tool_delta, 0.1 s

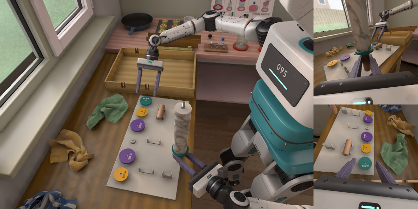R -75 739 782, -18 77 -61, -97 -3 26, 80. L 65 721 418, -60 18 78, 80 0 61, 27. Base. Camera 808, -2 73 69, 100 3 0

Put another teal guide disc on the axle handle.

R496503504500500504500 L503500499500501500487 B500500500
